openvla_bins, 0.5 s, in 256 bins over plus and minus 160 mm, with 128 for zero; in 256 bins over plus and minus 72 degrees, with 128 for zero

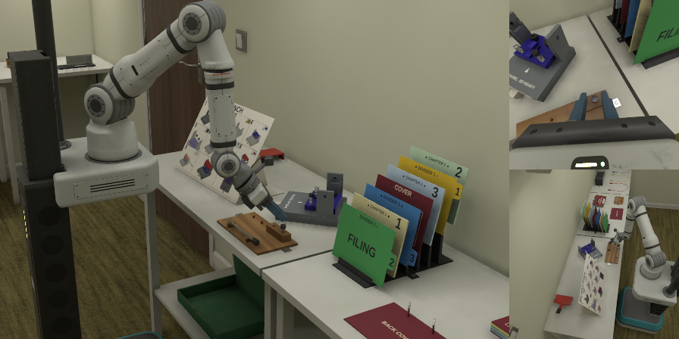R 71 125 1895, 67 64 38, 21 33 -92, 26. Base. Camera 850, 0 -94 -34

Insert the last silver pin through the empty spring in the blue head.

128 141 133 128 128 128 61 128 128 128
